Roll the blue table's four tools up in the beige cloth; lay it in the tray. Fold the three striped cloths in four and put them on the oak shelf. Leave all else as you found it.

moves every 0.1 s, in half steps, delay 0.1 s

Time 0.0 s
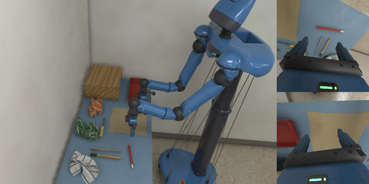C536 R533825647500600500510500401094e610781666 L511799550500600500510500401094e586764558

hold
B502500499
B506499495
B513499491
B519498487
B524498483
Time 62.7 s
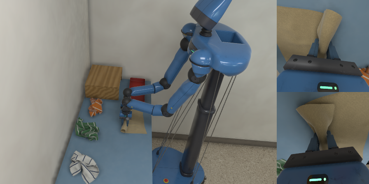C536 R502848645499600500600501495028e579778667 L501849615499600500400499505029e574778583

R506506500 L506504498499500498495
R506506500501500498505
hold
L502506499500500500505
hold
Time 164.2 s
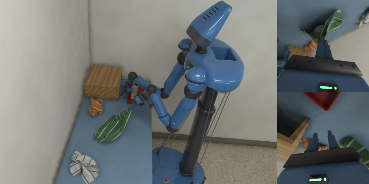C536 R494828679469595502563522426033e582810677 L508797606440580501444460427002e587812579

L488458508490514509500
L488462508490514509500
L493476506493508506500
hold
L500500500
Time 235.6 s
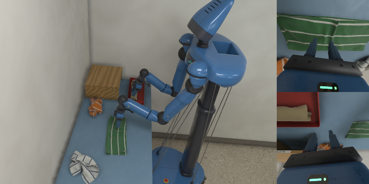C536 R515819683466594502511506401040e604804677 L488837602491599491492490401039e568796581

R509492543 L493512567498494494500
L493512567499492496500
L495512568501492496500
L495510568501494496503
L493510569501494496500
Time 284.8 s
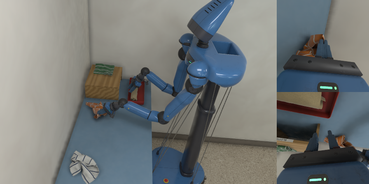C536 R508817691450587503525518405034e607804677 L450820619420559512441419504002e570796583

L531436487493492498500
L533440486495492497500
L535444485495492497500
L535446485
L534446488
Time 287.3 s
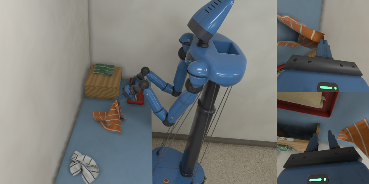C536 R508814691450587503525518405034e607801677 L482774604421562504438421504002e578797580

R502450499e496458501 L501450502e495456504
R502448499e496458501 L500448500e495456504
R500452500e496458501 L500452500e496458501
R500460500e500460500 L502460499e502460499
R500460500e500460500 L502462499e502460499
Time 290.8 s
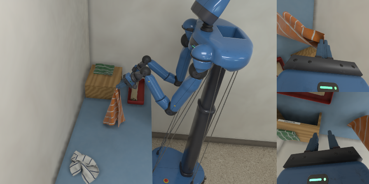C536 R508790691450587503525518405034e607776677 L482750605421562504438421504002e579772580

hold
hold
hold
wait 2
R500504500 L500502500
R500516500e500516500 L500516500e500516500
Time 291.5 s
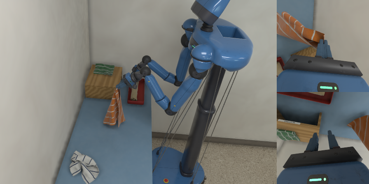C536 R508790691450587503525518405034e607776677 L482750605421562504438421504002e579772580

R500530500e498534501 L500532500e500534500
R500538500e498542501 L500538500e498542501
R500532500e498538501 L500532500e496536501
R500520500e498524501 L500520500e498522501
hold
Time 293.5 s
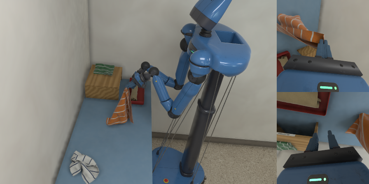C536 R512805686459591502524513404034e608785677 L499760622421562504438421504002e587782584

R510514491498502494500 L513504517
R509514489498502494500 L506506513
R509514489498500494500 L498512509
R509514489498500492500 L493518506
R509514489500502492500 L489526505
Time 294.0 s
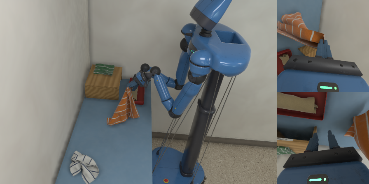C536 R515809684464593502523512403034e609785677 L502762626421562504438421504002e588782585

R507512490500502494500 L485532505
R509512489498502494500 L482534503
R510514491498502494500 L482534501
R510514491498502494500 L477530500
R510514491500502494500 L474528497
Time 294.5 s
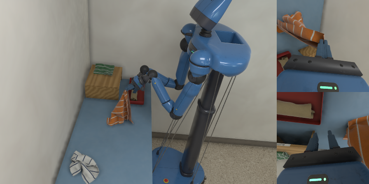C536 R517813680471596502522509403034e609785677 L497771627421562504438421504002e590783582

R509514489500500494500 L469528493
R509514489498500492500 L463526488
R509514489498502492500 L459526487
R507512490498502494500 L458526483
R510512491498502494500 L457524481
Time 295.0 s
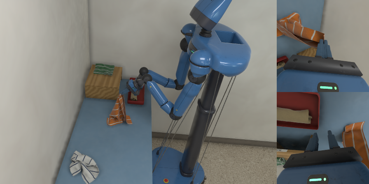C536 R520817678477597501521506402034e609785677 L487779625421562504438421504002e588783581

R510514491500502494500 L457524481501500502500
R509514489500502494500 L459524483
R509512489498502494500 L462524484
R505506494499500496500 L464524484
L466522483
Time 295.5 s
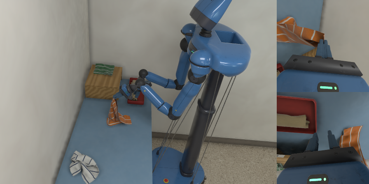C536 R522821675483598501520504402034e609785677 L475786620421561504439421503002e584782580

R500500500 L468522482
L470522484
L470522484
L470520482
L470520482
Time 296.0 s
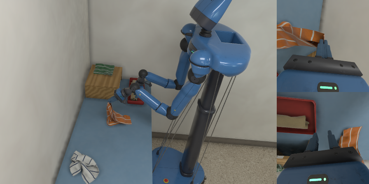C536 R522821675483599501520505402034e609785677 L467792615421561504439421503002e581782580

L473518481
L486512487
hold
hold
L501498502
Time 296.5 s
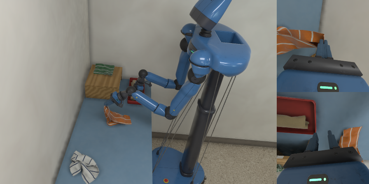C536 R522821675483599501520505402034e609785677 L461796612421561504439421503002e579781580

hold
R499502496 L500500500501504498500
R497506482499502498500 L499500498505514496500
R496510472499502496500 L499500498507522496500
R495512468499502496500 L499500496508524493500
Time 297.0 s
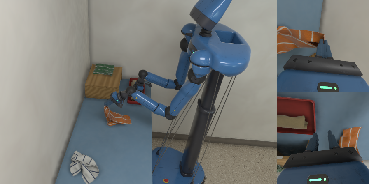C536 R522821673483599501520504402034e609785677 L461796612422562509438422505002e579781579

R494512466501502496500 L499500496508524493500
R492512467501502496500 L499498498509522495500
R492514467498502494500 L500498500509522495500
R494516464 L500500500508524493500
R493516462499500496500 L499500498508524493500
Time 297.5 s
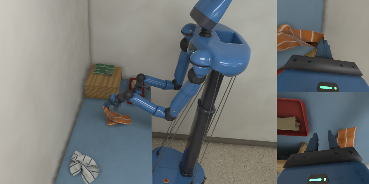C536 R520826663489599501518503402034e604785676 L461796611431565533436425513002e576780575

R493516462499502496500 L501498498509524495500
R493516460499502496500 L501500498509524495500
R492518459499502496500 L501498498507524494500
R492520459499502496500 L501498498507520494500
R491520457499500496500
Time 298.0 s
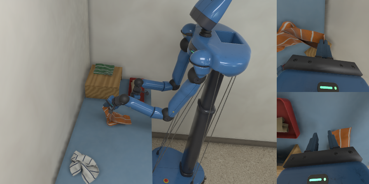C536 R518831652492600501516502401034e598784673 L461796611444565552436427522002e570779572

R491520457499500496497
R491520455499502496500
R491522455499502496500
R490524451499502496500
R490524451
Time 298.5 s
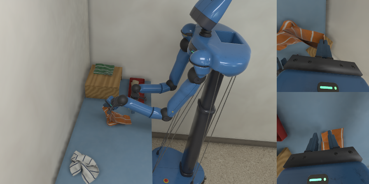C536 R516836641496600500515501401031e592783670 L461796611446564554436427523002e570778572

R487524450499502498500
R489526449499502496500
R489526447499500496500
R491522455499500496500
R495510476
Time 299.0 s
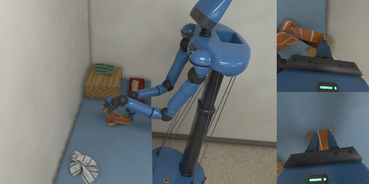C536 R512844626499600500514500401031e584780663 L461796611446564554436427523002e570778572

hold
hold
R502500501
hold
hold
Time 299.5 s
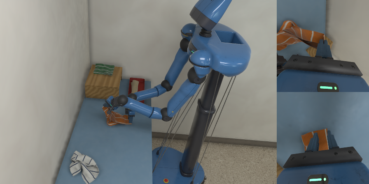C536 R512845623500600500514500401031e582779661 L461796611446564554436427523002e570778572

hold
hold
hold
R501506502
R501514502
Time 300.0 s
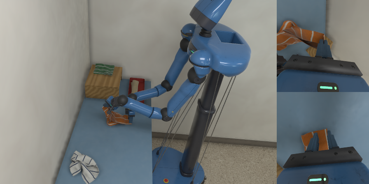C536 R512845623500600500514500401031e582779661 L461796610446564554436427523002e570778572

R501514502
R500512500
R500512500
R500512500
R500510500
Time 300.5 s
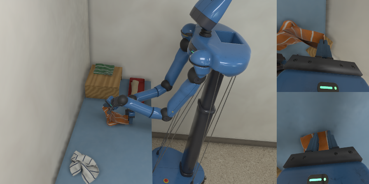C536 R512849624500600500514500401031e581779661 L461796610446564554436427523002e570778572

R500508500
R500504500500500500497
R500504500500500500509
hold
hold
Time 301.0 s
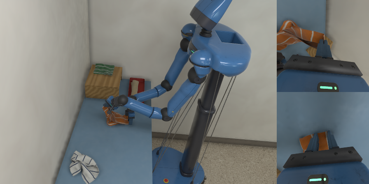C536 R512850624500600500514500401031e581779661 L461796611446564554436427523002e570778572

hold
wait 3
R502504501500500500496
hold
R501504502500500500496
R501504504
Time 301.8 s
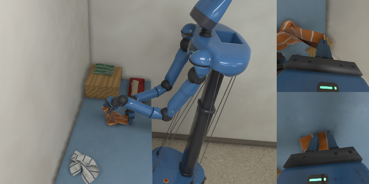C536 R512850624500600500514500401030e581779661 L461796610446564554436427523002e570778572

hold
hold
R502504501499500498495
hold
R501504504
hold
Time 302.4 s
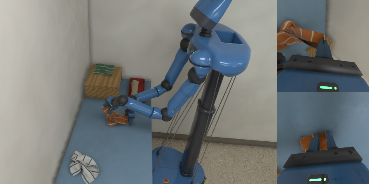C536 R512850624500600500514500401021e581779661 L461796610446564554436427523002e570778572

hold
R502504501502500499496
hold
R501504502500500500500
hold
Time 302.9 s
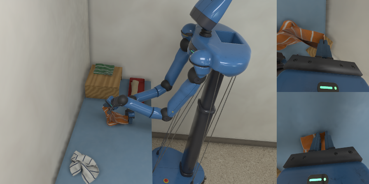C536 R512850624500600500514500401017e581779661 L461796611446564554436427523002e570778572

R501504502500500500495
R501504504
hold
hold
R502504501500500500497
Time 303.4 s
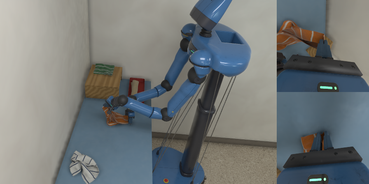C536 R511850624500600500514500401012e581779662 L461796610446564554436427523002e570778572

R502504501500500500505
R502504501499500498509
hold
hold
R501504502502500499497
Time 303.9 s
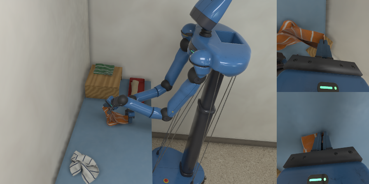C536 R511850624500600499514499401008e581779662 L461796611446564554436427523002e570778572

hold
hold
hold
R503504503500500500497
hold
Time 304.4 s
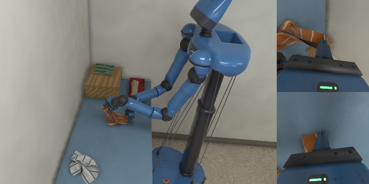C536 R511850624500600500514500401001e581779661 L461796610446564554436427523002e570778572

hold
hold
R501504502
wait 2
R503492503502496501500 L503498491498498501500
R504478507506490505500 L505494482496494501500
R504468507506486505500 L508492479496494501500
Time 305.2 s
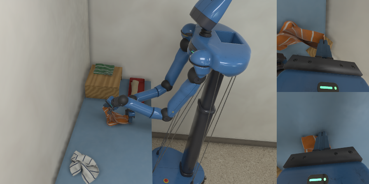C536 R512849625499600501516501401001e582779662 L462795609445565553436427523002e570779572

R506466505504486505500 L510492478498494501500
R504466505504488507500 L512490478498494501500
R502466508506488507500 L512490476496492501500
R500464508506488505500 L512490476496492499500
R499462511506488505500 L512490476496494499500
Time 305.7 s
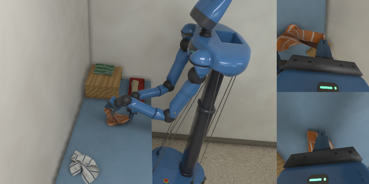C536 R513840627493600505528507404001e586781663 L464793603441566547435427520002e574780571

R499462511508484506500 L513490473496494501500
R499462511509480508500 L517488472496492501500
R500460513509478510500 L518484470496490501500
R499456517509478510500 L520484467496490499500
R499454517509478510500 L521482467496492499500
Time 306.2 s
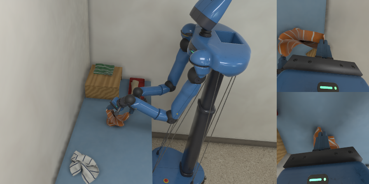C536 R512828630484598511544517412001e589782665 L469790595437567540434427517002e579781570

R499456517509478510500 L521482467496492501500
R497456520509478510500 L523482466496492501500
R497454520509478510500 L523480466496492499500
R497454520509478510500 L523480466496492499500
R497452518509478510500 L526482467496490501500
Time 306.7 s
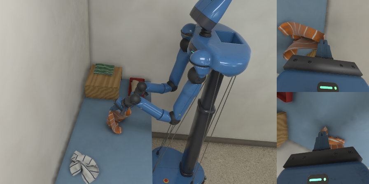C536 R512816635472595514559528425001e593783667 L475784585434568532432428515002e583783569

R499452517509480510500 L526480467496490501500
R499454517511480509500 L524480470496492499500
R498456515511478509500 L525482472496492499500
R496456514509478510500 L524482474496492499500
R497456511509480510500 L522482477498492501500
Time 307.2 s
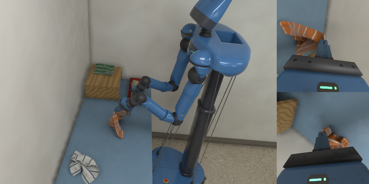C536 R511803640460590515570541441001e596784668 L482779577432569524432428512002e588784568

R497458511509480510500 L525482478498492501500
R497458511507480508500 L525482478496492501500
R497458511507482508500 L523482479496494499500
R497458509509482508500 L523482481498494499500
R496458507509480508500 L524482483498494501500
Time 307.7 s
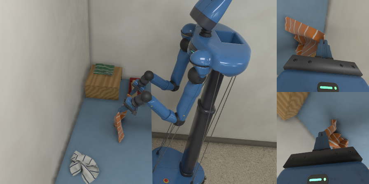C536 R510791643450586513576551459001e597784669 L489774570430569517431428509002e591784568

R496458507509480510500 L523482481496492501500
R497458509509482510500 L525482480496492499500
R495458510509482508500 L526482482498494499500
R494458508507480508500 L525484484498494501500
R495460506507480508500 L525484484496492501500
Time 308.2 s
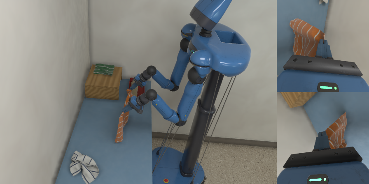C536 R509779645441580509577559478001e597784669 L496769565429569511431428506002e594784568

R495460506509482510500 L525482486496492499500
R495460506509482510500 L526482488498494499500
R495462506507482508500 L521484487498494501500
R497476503504488505500
L503498497
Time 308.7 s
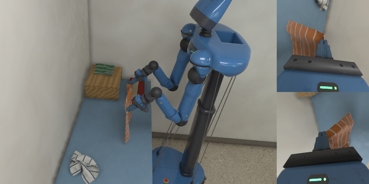C536 R507769647433575504574567495001e595784669 L502765562428569504431428504002e596785568

L500500500
hold
hold
hold
R500498500
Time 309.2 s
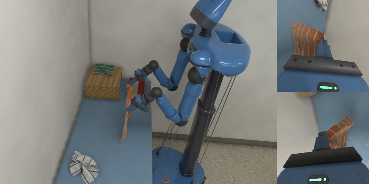C536 R507768647433574503574567496001e595784669 L502765562428569504431428504002e596785568

hold
hold
hold
hold
hold
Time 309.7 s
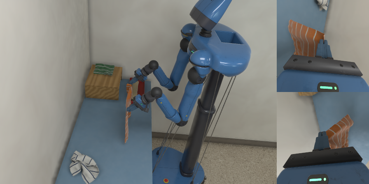C536 R507768647433574503574567496001e595783669 L502765562428569504431428504002e596785568

hold
hold
hold
hold
hold
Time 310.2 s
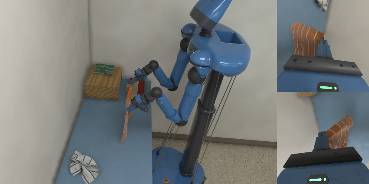C536 R507768647433574503574567496001e595783669 L502765562428569504431428504002e596785568

hold
hold
hold
hold
hold
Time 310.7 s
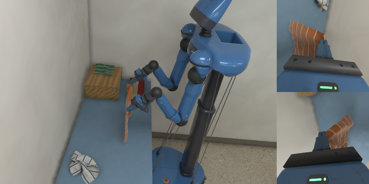C536 R507768647433574503574567496001e595783669 L502765562428569504431428504002e596785568

hold
hold
hold
hold
hold
